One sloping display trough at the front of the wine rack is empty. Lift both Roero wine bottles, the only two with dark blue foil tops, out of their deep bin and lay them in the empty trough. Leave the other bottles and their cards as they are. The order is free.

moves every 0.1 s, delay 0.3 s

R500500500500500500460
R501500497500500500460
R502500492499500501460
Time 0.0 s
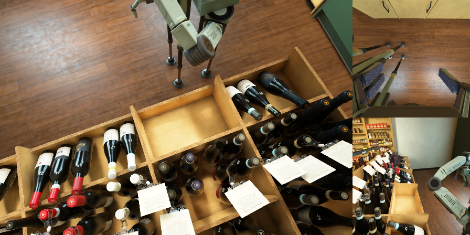C578 R470701417500600500406500465120e523680356

R504501482497500503460
R507502471496499504460
R509503460494499505462e529509485
R510503453493499506500e538508485
R512502449492499506500e544506488
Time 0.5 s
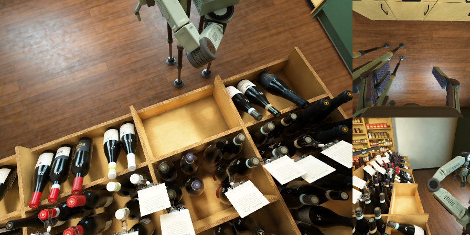C578 R471701412497600497407496465094e525681354

R513502449492499505500e544506491
R512501449491498503500e542504495
R512500448491497502500e539502498
R512499448490497501500e536502500
R512499449490498500500e534499503
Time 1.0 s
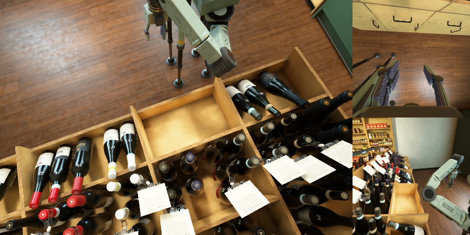C578 R478702386487598484408482464060e546686347

R513499448489497499500e536492510
R513498448489497498500e530493510
R512496450489497497500e519499505
R512496447488497496500
R513495447487497495500
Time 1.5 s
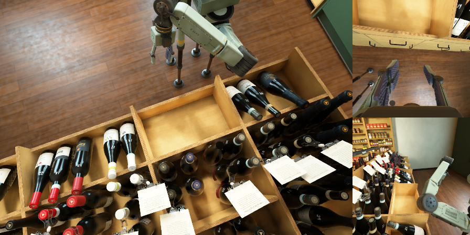C578 R485702357488593466410475463060e566686348

R513495449487497494500
R512494449487496492500
R512493449487497491500e502494504
R512492450486497490500e501494504
R512492450485497490500e499495503
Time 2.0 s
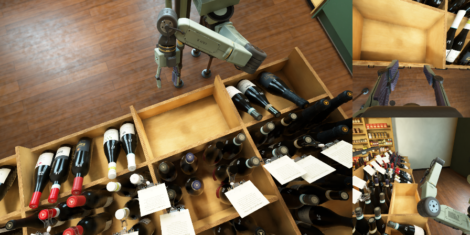C578 R492700329499585447410476464060e574685351

R511491451485498489500e497498501
R511491453486499488500e496497501
R509491457486499488500e496494503
R509490460486499488500e495496501
R508490461487500487500e494506494
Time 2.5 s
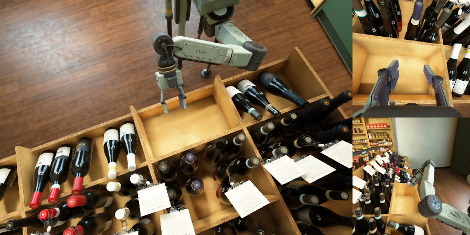C578 R499695302517567428408485464060e574683352

R508491461487500487500e494511491
R507492465488500489500e495508494
R506492469489500490500e496510493
R504494477491500492500e497511492
R501497485494500495500
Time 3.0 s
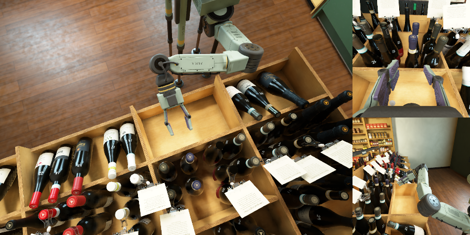C578 R505690280532543415406499465060e572684351

R500498493496500498500
R500498498
hold
hold
hold
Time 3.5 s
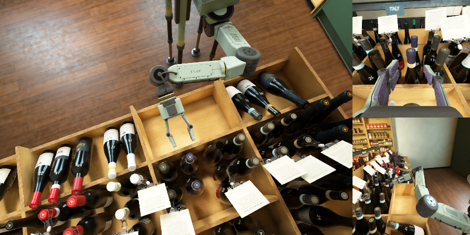C578 R506688271536529411407504464060e570687348

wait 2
R502503494500500500489
R505505487
R509509478
R512511472
R513512470e503512495
R510510474e502512495
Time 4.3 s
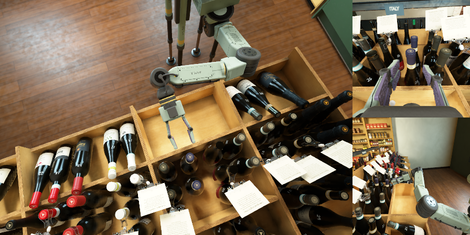C578 R507689268536529411407504464052e571688348

R507507482
R504504489
R502501495
hold
hold
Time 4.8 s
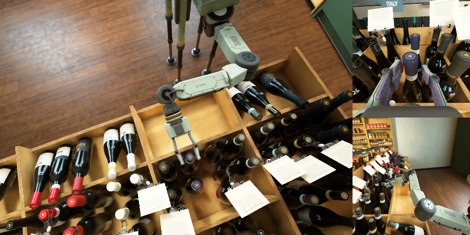C578 R513694254536529411407504464049e572693346

R500500501500500500460
R500500500500500500460
R500500500500500500460
R500500500500500500460
R500500500500500500463
R500500500
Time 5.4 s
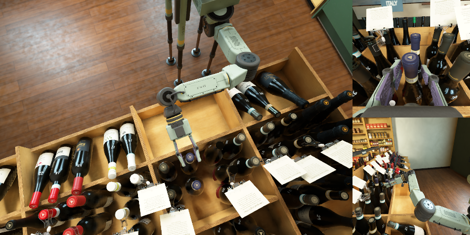C578 R514695253536529411407504464044e572693346

hold
hold
hold
hold
R501497497502501500500
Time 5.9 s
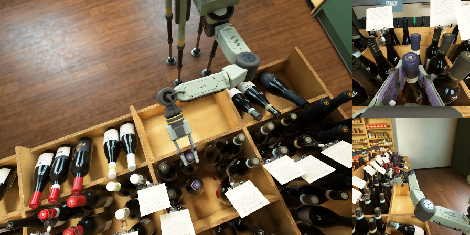C578 R514695253536529411407504464029e572693346

R502494493504502501500
R504486490506504502500
R504477490506507502500e502501499
R504467492504511502500e506504499
R503464495502513501500e510500503
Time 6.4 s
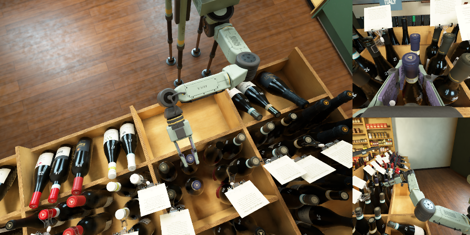C578 R514694251535532412406505465029e572693346

R502470498501511501500
R501479500500507500500
R500490501499503500500
R500495500
hold
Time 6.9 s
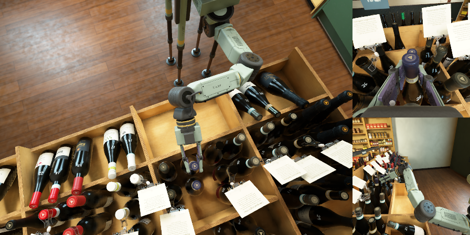C578 R516681247517543411401505484029e574693346

hold
hold
hold
R500490503500501500500e499504498
R501482503500502500500e496505497
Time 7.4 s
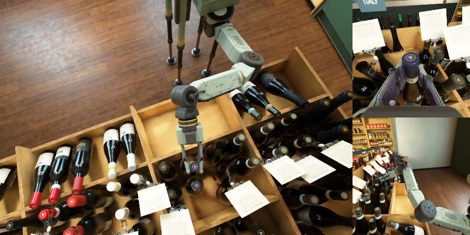C578 R516679246514543411401505486029e575692347

R502470504499503500500e495496501
R502458505498504500500e493488504
R502449507498504500500e488488504
R503449509498504500500e487486505
R503456514498504500500e494485508
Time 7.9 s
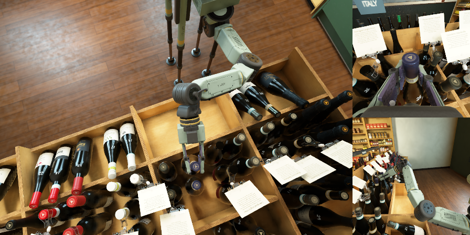C578 R516674247512544411401505489029e573693346

R503462521498504500500e499489506
R502472530e504497503
R501483536499502501500
R501493543
R502500549
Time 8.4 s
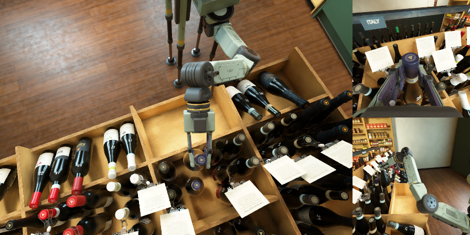C578 R518650253505543410400505497029e568685349

R501508550e522507503
R500514547499499500500e520508503
R498521542499498500500e521506505
R497527539
R496534535500498499500
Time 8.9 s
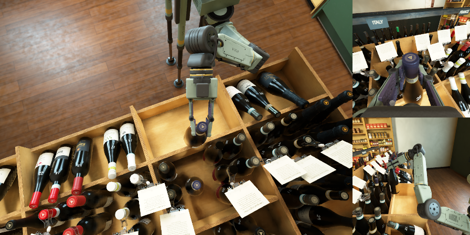C578 R519648276503543410400504499029e578686351

R495540531501497500500e515509502
R495543528500497500500e515505505
R494544528500497499500e515500508
R495544526501497499500e512497508
R495544525e507500504
